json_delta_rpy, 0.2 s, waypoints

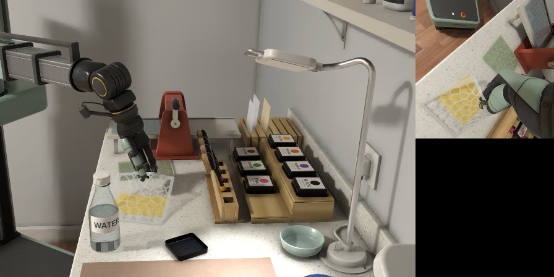R 763 -138 62, 63 -33 -70, -33 71 -63, 0, tips 15 42 124, 21 53 125, 4 53 124, -12 48 122. Camera 1409 -1048 593, -43 82 -37, 88 47 2

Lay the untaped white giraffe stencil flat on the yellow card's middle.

{"arm": {"position": {"x": -4.1, "y": 11.9, "z": -33.1}, "rotation": {"roll": -0.9, "pitch": -0.4, "yaw": 0.1}, "grip": 0.01, "thumb": {"thumb_x": 1.2, "thumb_y": 9.9, "thumb_z": -2.9}, "index": {"index_x": -0.6, "index_y": -5.8, "index_z": -2.0}, "middle": {"middle_x": 0.3, "middle_y": -3.5, "middle_z": -1.8}, "ring": {"ring_x": 0.0, "ring_y": -0.1, "ring_z": 0.0}}}
